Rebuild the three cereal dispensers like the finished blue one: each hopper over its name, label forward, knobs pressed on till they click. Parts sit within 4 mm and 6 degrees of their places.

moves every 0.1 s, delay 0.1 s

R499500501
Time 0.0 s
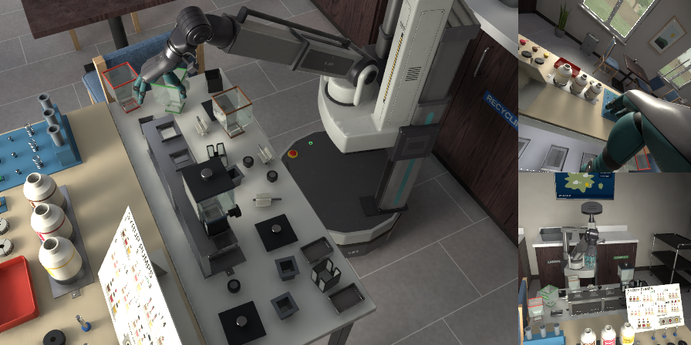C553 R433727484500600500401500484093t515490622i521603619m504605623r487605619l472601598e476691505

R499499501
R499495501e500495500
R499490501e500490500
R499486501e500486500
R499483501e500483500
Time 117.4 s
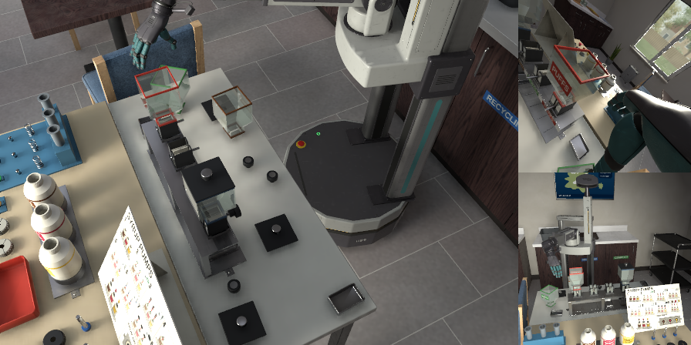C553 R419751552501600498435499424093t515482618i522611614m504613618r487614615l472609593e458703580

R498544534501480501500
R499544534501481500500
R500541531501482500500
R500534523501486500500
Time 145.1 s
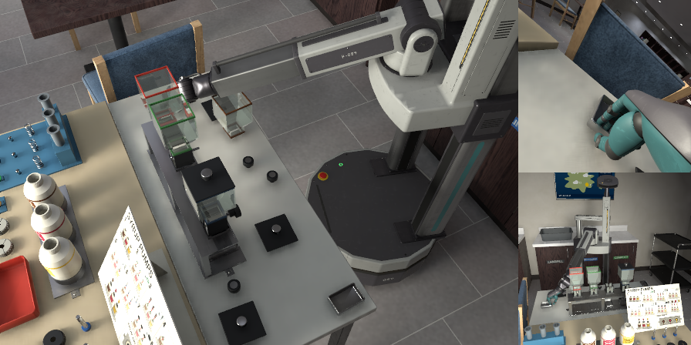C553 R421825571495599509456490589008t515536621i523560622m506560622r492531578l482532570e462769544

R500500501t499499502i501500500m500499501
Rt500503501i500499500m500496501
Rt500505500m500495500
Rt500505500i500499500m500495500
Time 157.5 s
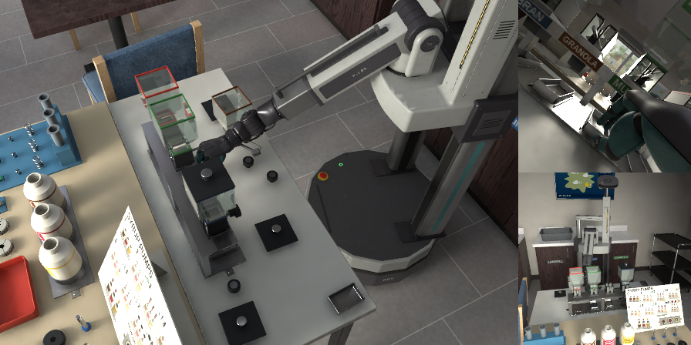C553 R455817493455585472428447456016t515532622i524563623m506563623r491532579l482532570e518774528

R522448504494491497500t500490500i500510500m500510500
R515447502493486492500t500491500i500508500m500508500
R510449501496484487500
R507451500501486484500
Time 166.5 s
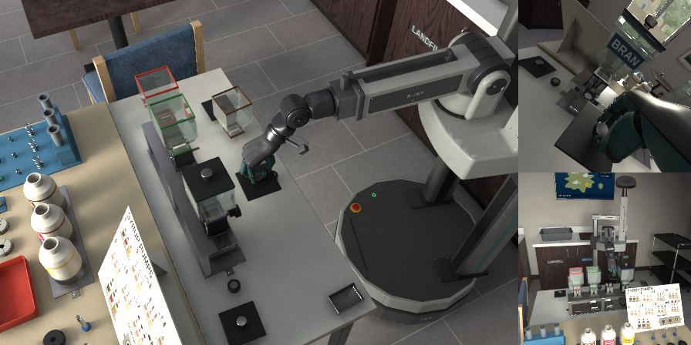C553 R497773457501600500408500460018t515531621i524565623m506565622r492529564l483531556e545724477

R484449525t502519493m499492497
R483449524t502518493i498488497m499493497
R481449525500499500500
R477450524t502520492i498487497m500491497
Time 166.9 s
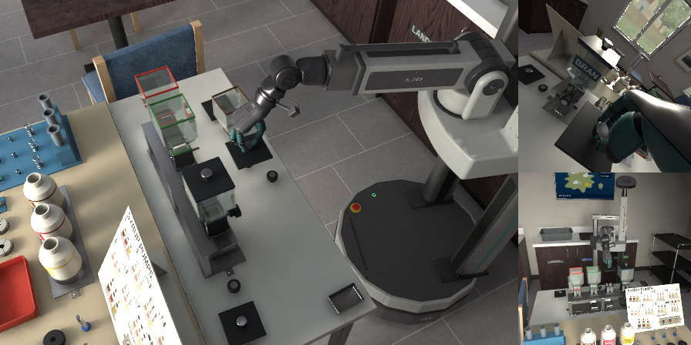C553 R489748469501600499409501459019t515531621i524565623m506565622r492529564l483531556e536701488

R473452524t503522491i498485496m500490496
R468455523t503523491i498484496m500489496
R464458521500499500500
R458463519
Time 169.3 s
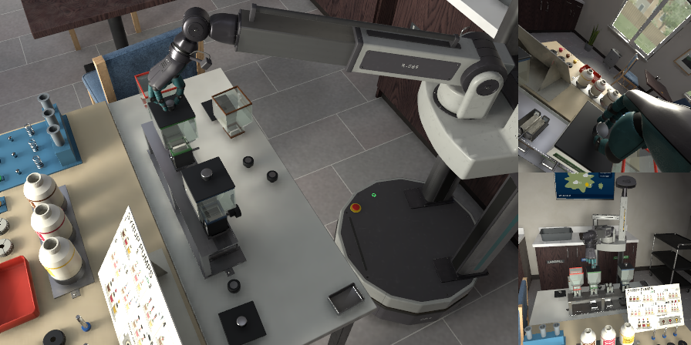C553 R438733485503600499410502456019t514530621i524564623m506564622r492529564l483531556e484687502

Rt504525489i497485496
Rm500490496
Rt502513496i499492498m500495498r500500499
Rt500499500i501500500m500499500r500500499l499500500
Ri500501500m500501500r499500500l500500499
Rr499500500l501500500
Rt500500499i499501500m500501500r500500501l501500500
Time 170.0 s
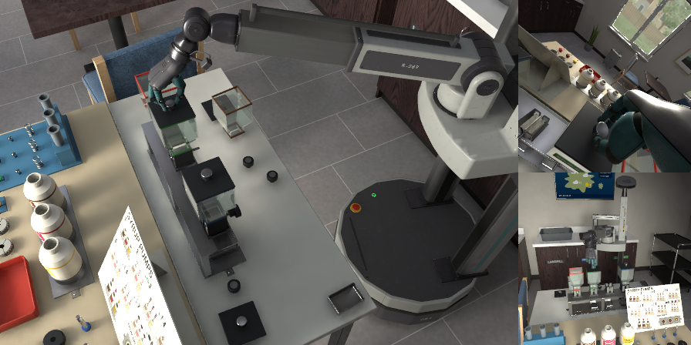C553 R438734485503600499410502456023t514529622i524567623m506566622r492528564l483531556e484687502

Rt500499500m500501500r501500500
Rt500496500i500503500m500504500
Ri500504499
Rt500498500i500503500m500502500
Rt500499500r499500504l500500502
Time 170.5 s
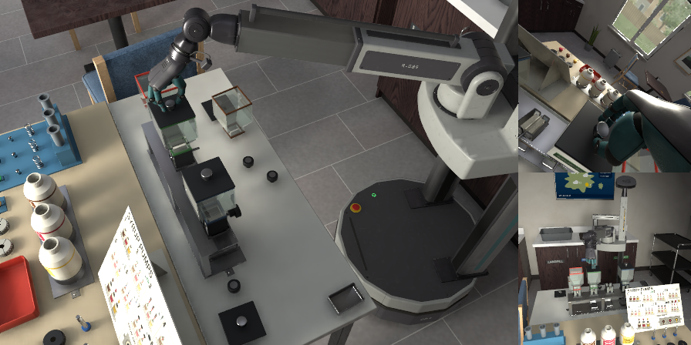C553 R438734485503600499410502456029t514526621i523569623m506569622r493528564l483531556e484687502

Rr499501509l499500507
Rt501500501l499501511
Rm500501501r499502508
Rl500501506
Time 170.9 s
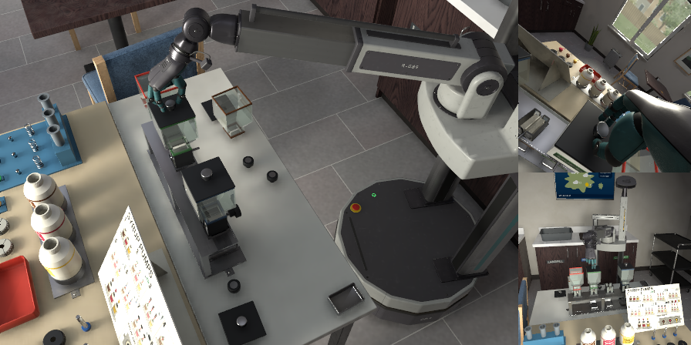C553 R438734485503600499410502456030t514525622i523571623m506570622r492529572l482531563e484687502

Rl500501504
R499496500t500497500i500502500m500502500r500501502l500501503
R499490500
R500485500
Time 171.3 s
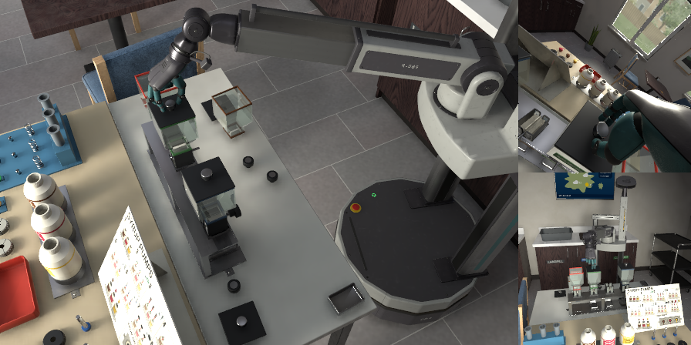C553 R438733485503600499410502456033t515524622i523572623m506572623r491531578l482532569e484685502

R500482501
R500485501
hold
R500499500
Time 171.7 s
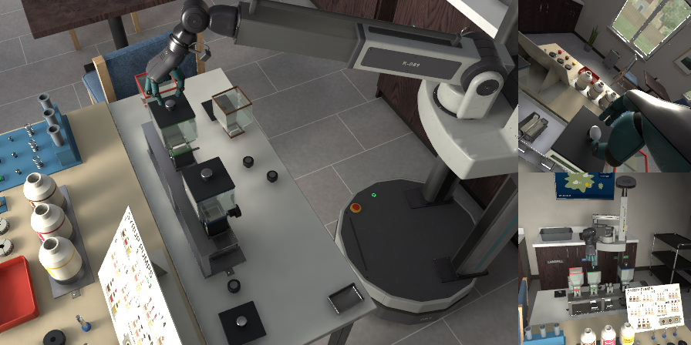C553 R438726485503600499410502457036t515522622i523573623m506573623r491531578l482533570e484680502

hold
hold
Rt500498500i501504500m500501500
Rt500485503i501519498m500511500r499502504l500500502
Rt499464499i500539489m500531496r497519526l498506515
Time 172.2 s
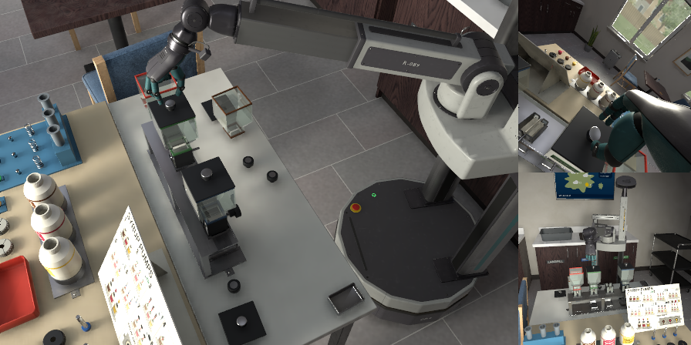C553 R438726485503600499410502456045t515518623i524580623m506576623r491532579l482533570e484680502

Rt500451488i498547480m499545488r495560536l491537532
Rt501460482i497536478m498544481r496584520l486572520
Rt499477485i498519486r499574497l488580490
Rt500491491i499507493m499514490r502540487l494553476
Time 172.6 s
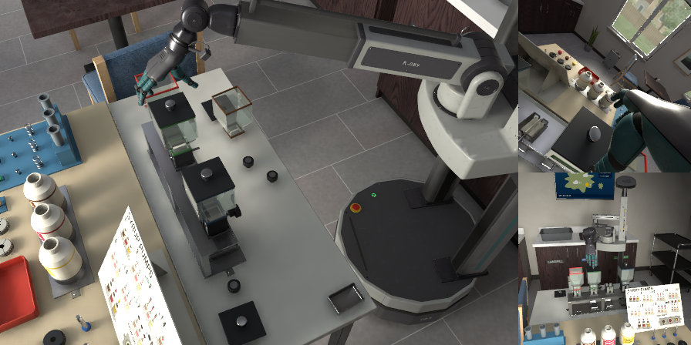C553 R438726485503600499410502456093t515469611i522626603m505624609r486602614l470587602e484680502

Rt500496495r501516491l500522481
Rt501498497i500501499r500509494l501506492
R501499503r500506496l501503496
R505497508l500501498
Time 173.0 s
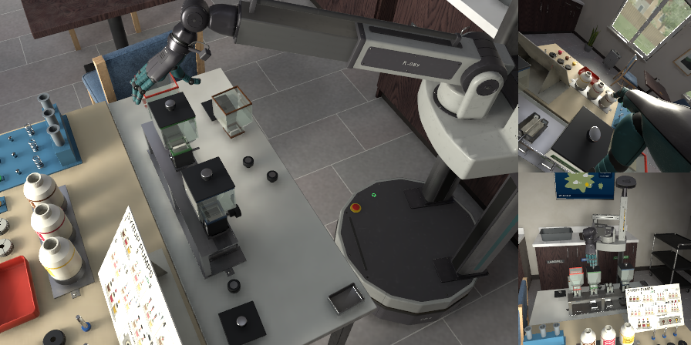C553 R438726486503600499410502456093t515463605i521631599m504632603r487632600l468624577e484680502

R513498519t500503502i500496504m500496504r500496504l501497504
R523502533500499500500t500507505i500493507m500493507r500491508l502494508
R530507542500498501500t500508508i500490509m500490509r500489509l503492510
R533510547500498501500t500510508i500490508m500489508r500489509l502493508
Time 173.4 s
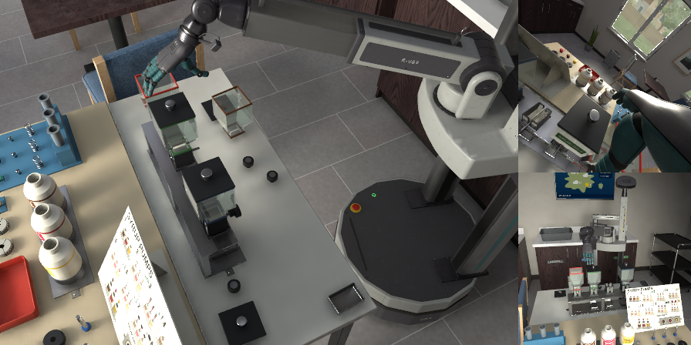C553 R447727498502600499411501455093t515469610i521624605m504626609r487624607l470618584e494682513

R533513547501498500500t500511507i500489508m500489508r500489508l502492508
R532518547501497500500t500505503i500495504m500495504r500495504l501496504
R529526544501497500500i500495503m500496503r500496502l500496504
R525534541500497500500i500497502m500497502
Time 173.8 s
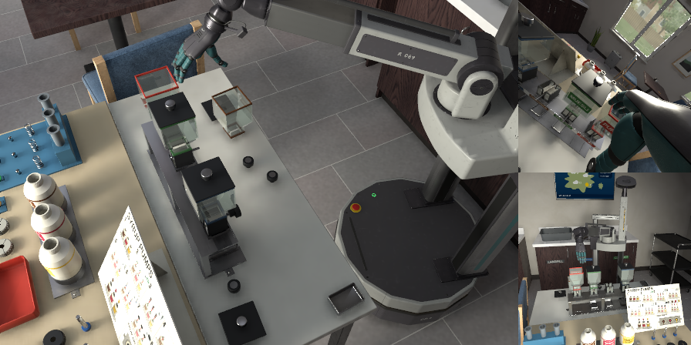C553 R460733516501600499412500452093t515478616i521615612m504616616r488615614l472612591e504686526

R520540537500498500500t500501499
R517545535501498500500t500502500
R515548533t500504501
R514550530t500506502i500496502m500497501
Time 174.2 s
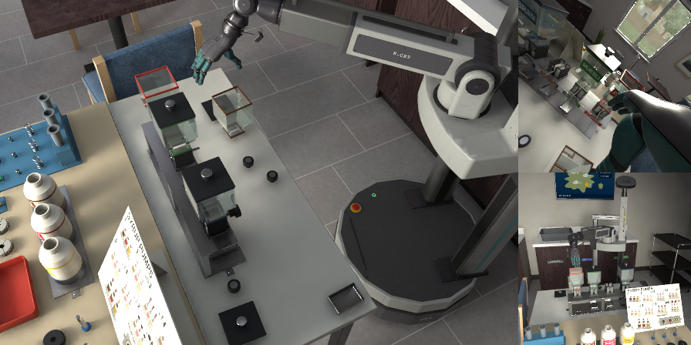C553 R470754533500600500414500449093t515480617i521612614m504613618r488613615l471609593e515705544

R512550527500499500500t500501500i500499500m499500500
R511550524t500500501i500501500
R508546518t500499500m500501500
R504538510
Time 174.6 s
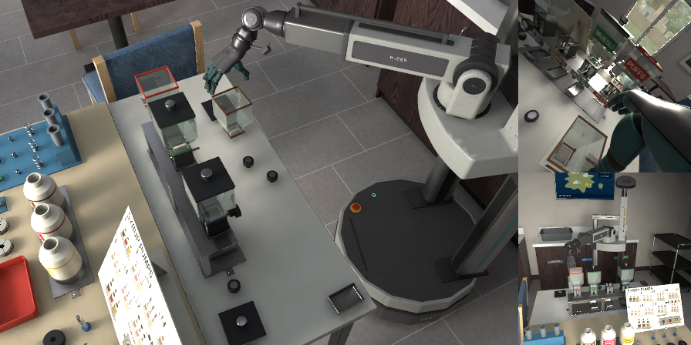C553 R474775543500600499414499448093t515482618i521612615m504613618r488613615l471609593e519723552

R501525504
R500511501
hold
hold
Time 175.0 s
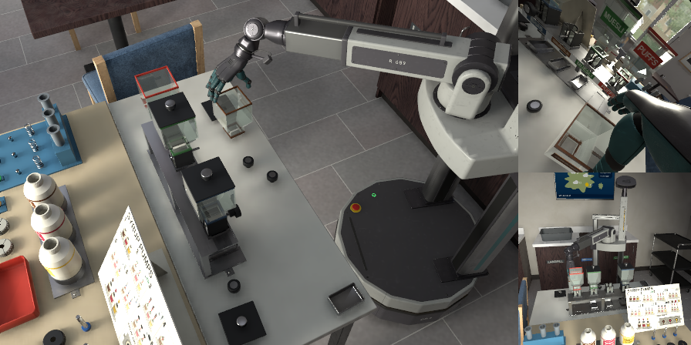C553 R475781544500600500414500448093t515482618i521612615m504613619r488613615l471609593e520729553

hold
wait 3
R499509499
R499517499t500502501i500496502m500498501l500499501
R499520499500501499500t500503501m500499500r500497502l500496503
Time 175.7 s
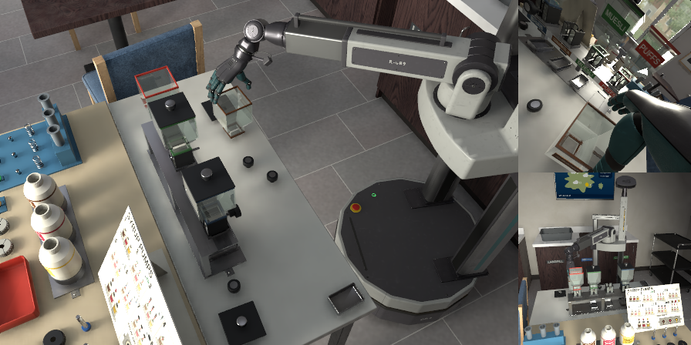C553 R475785544500600500414500448093t515483618i521611615m504612619r488613615l471609593e519732553

R499517500t500513504i500492503m500496501
R500510500t500502501i500499500m500498501r500499501l500499501
R500504500t500506501i500496501r500499501l501500500
Rt501514502i500492502m500496501
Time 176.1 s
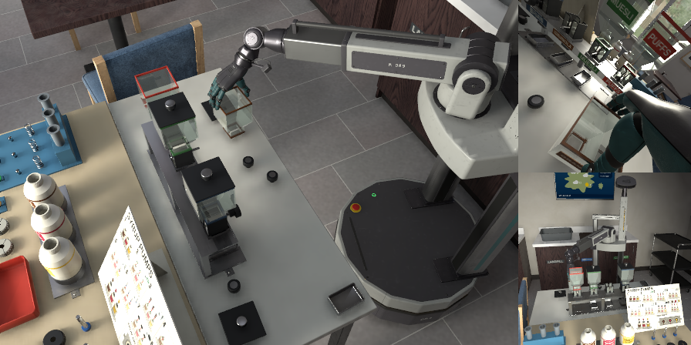C553 R475790544501600500414501449093t515489620i521606617m504610620r488611616l471606595e519735553

Rt501522503i500488504m500494501r500494503l500495503
Rt502534501i499482504m500490501
R499500500t502540499i499476504m500490501
Rt502541498i499475504m500489502r500493502
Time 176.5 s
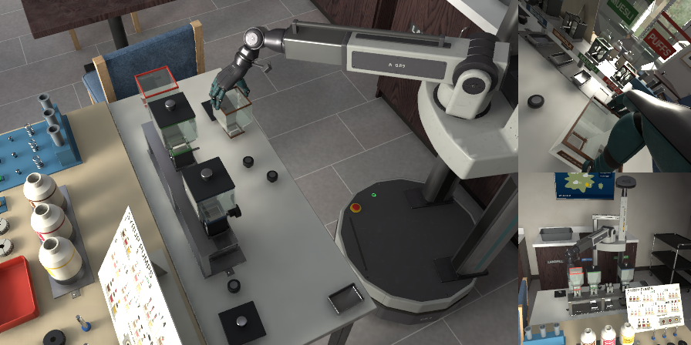C553 R475790544501600500414501449093t515495622i521605618m504605620r488607618l471602598e519735553

Rt502542498i499474505l500498501
Rt502547497i499470506m500485504l500496502
Rr500492502l501496503
R499499500t501544497i499471505m500487503r500493502
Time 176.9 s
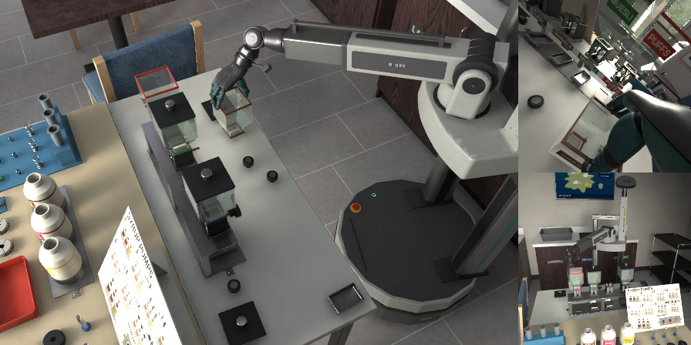C553 R475789544500600500414500449093t515494623i521604619m504603623r487605619l472598600e519735553

R499489498t501548496
R499475493
R498465479t501549495i500472504m501488501
R498461464500501500500
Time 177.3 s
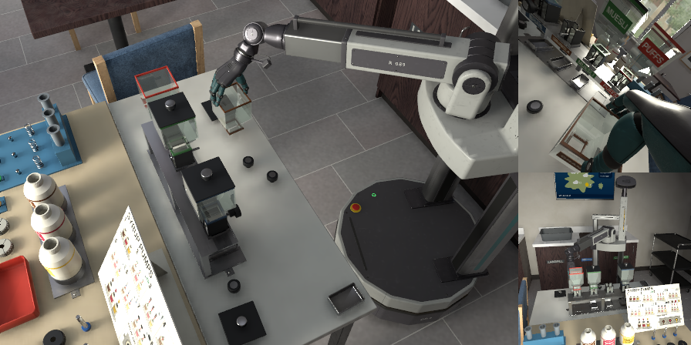C553 R474782542501600500414500449093t515494623i521603619m503603623r487604619l472597601e519731552

R500463454
R504466450499501500500
R507469449
R510470448499501499500
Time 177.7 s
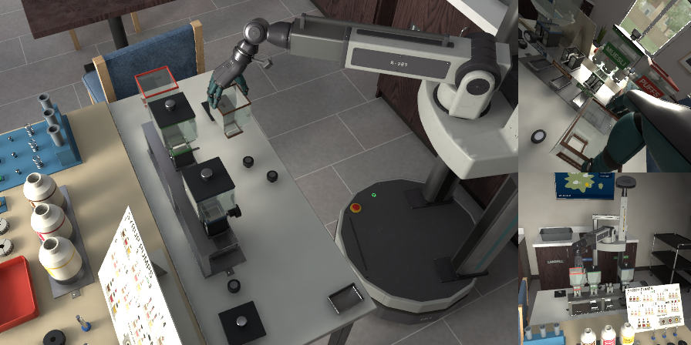C553 R476765519501600499413500451093t515494623i521603619m504603623r487604619l472597601e522715531

R511470449499501499500
R512470449499501500500
R511470449499501500500
R509469449499501500500
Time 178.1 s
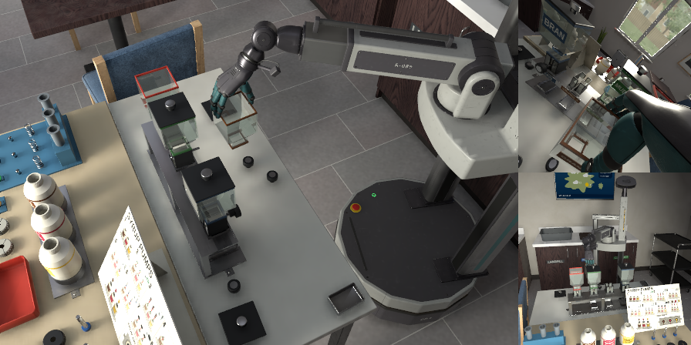C553 R481752497501600499412501452093t515494623i521603619m504603623r487604619l472597601e528704513

R503469449498501499500t500549495r501493502
R497469450498501499500
R486471451499502500500
R475473454499502500500
